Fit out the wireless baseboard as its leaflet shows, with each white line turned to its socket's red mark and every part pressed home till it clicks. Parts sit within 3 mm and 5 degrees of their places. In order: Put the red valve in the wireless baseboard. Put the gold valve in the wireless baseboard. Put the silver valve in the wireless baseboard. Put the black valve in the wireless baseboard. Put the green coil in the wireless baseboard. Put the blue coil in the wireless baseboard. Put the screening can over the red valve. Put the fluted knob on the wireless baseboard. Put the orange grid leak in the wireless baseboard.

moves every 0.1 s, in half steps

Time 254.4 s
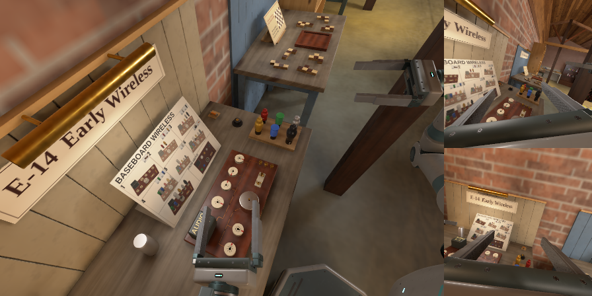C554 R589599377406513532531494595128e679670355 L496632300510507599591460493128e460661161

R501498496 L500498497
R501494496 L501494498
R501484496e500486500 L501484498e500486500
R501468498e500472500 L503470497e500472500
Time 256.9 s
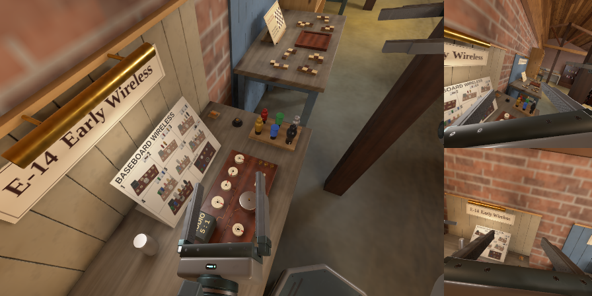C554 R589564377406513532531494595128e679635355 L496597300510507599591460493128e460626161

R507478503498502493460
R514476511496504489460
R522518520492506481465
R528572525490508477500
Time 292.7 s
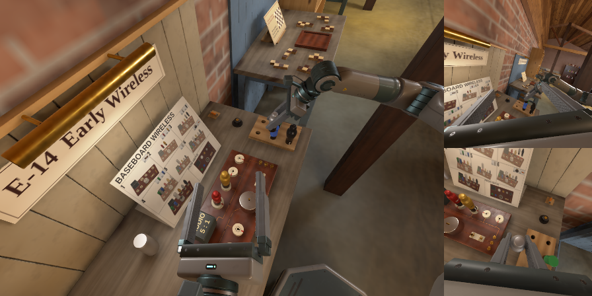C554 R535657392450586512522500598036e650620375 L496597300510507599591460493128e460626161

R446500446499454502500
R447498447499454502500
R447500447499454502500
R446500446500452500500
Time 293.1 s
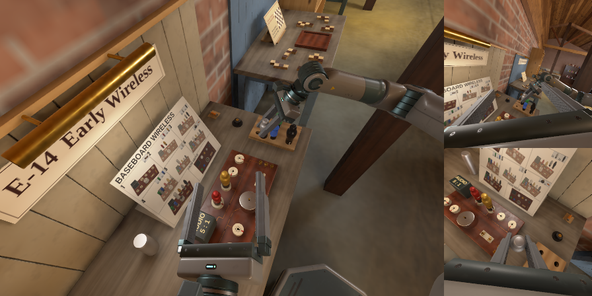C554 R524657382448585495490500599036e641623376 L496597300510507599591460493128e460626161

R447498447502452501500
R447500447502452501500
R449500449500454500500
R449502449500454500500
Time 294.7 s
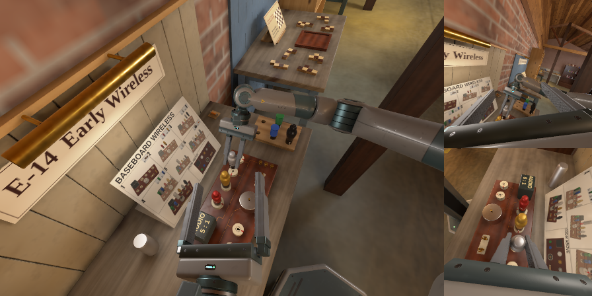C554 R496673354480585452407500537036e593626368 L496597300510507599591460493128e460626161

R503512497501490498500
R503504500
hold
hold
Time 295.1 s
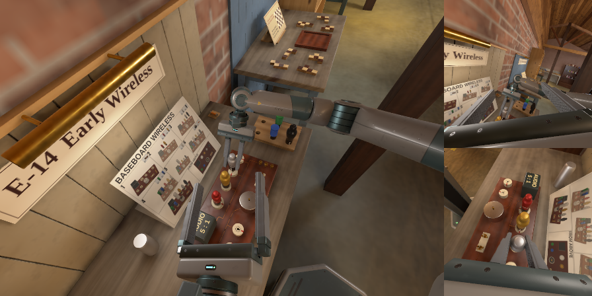C554 R496676354483586451406500533036e591626367 L496597300511507599591460493128e460626161

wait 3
R503496500
hold
hold
R503506500
R503514500
R501518498
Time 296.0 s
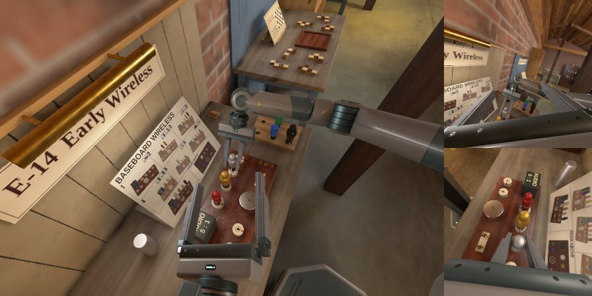C554 R496677354483586451406500533036e591627367 L496597300510507599591460493128e460626161

R501516498
R501514498
R503512500
R503510500
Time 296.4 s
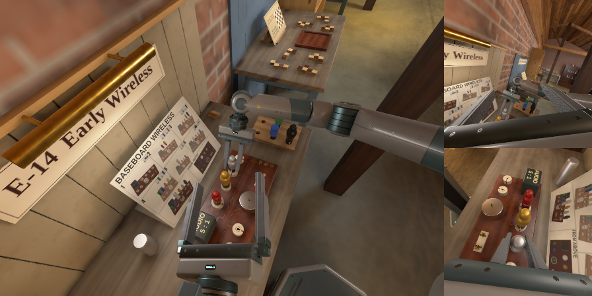C554 R496680354483586451406500533036e591628367 L496597300511507599591460493128e460626161

R503508500
hold
hold
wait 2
R503508500
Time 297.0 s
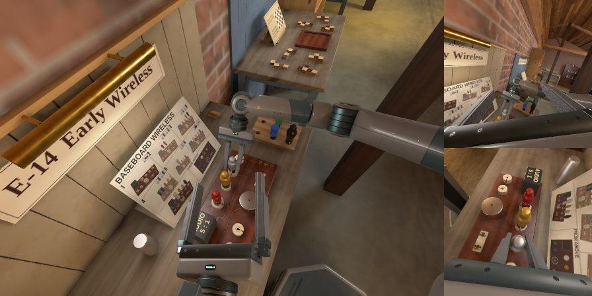C554 R496681354483586451406500533036e591628366 L496597300511507599591460493128e460626161

R503520500
R503530500
R501530498
R503528500
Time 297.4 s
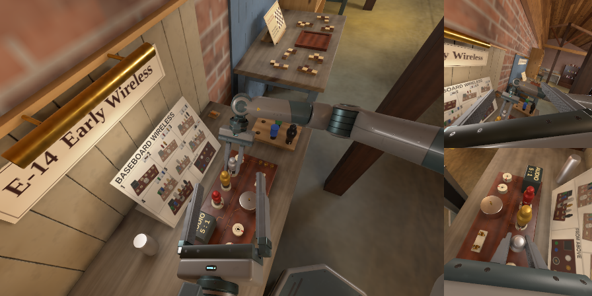C554 R496683354482585451406500533036e590629366 L496596299511507599591460493128e460626161

R503526500
R503516500
R503504500
R503496500
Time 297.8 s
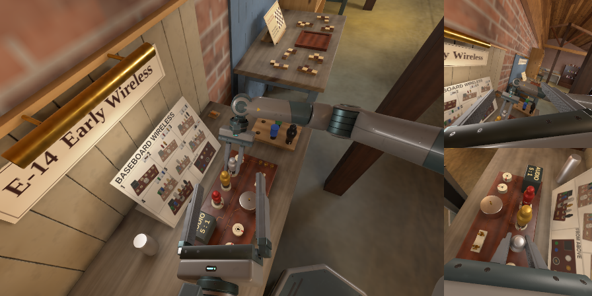C554 R496683354482585451406500533036e590629366 L496597299510507599591460493128e460626161

R503492500
R503490500
hold
hold
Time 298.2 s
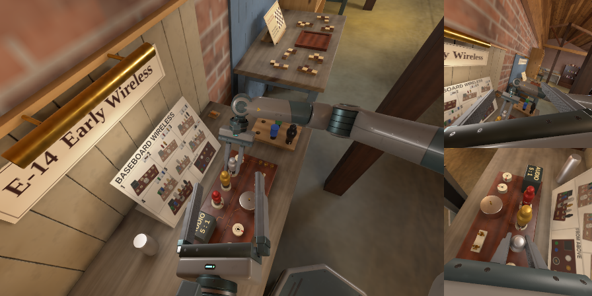C554 R496683354482585451406500533036e591629366 L496597300511507599591460493128e460626161

hold
hold
R503490500500500500517
hold
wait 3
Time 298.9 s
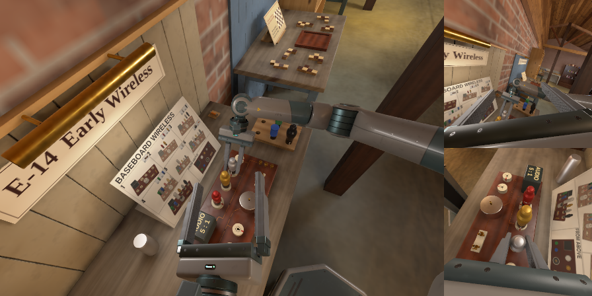C554 R496682354482585451406499533052e591629366 L496597300511507599591460493128e460626161

hold
hold
hold
hold
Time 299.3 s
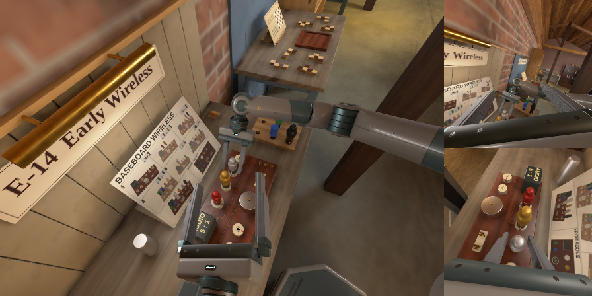C554 R496682355482585451406500533053e591628366 L496597300510507599591460493128e460626161

hold
hold
R507478511
R510456523500502500500
R513430538500512500500e510476516
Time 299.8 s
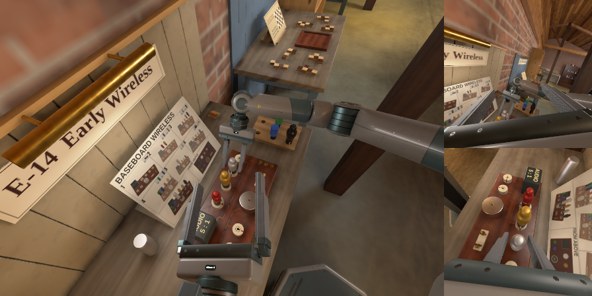C554 R497679356482585451406500534053e591627367 L496597300511507599591460493128e460626161

R516420544500524500500
R515416548500536500500
R512418548500542500500
R512420548500544500500
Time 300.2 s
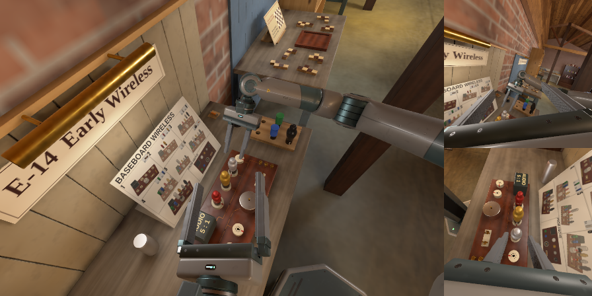C554 R499667363476586454412500547053e598623372 L496597300511507599591460493128e460626161

R512420548500544500510
R519422546500544500500
R526424547500544500500
R540432545500544500500
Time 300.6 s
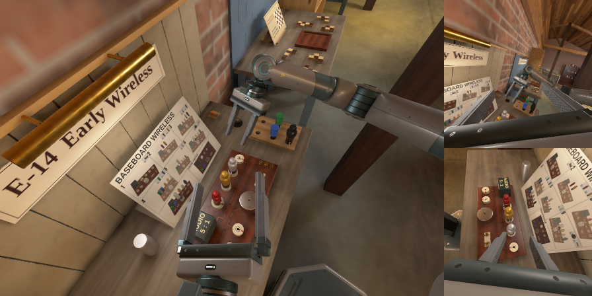C554 R502652373463586464430500571063e606618376 L496597300511507599591460493128e460626161

R551438541500544500500
R564450539500546500500
R573462533499546502500
R581474530499544502500
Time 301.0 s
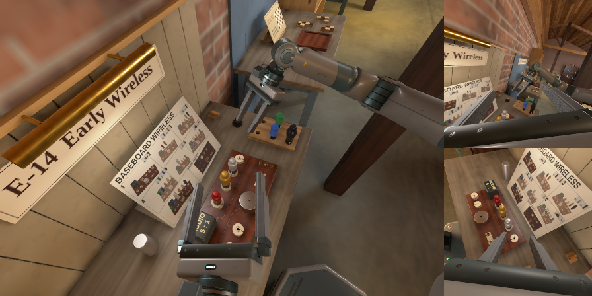C554 R512643380455586476452499588063e620615379 L496597300511507599591460493128e460626161

R586482523500544500500
R589488520500544500500
R590496516498544499500
R591500514498544499500
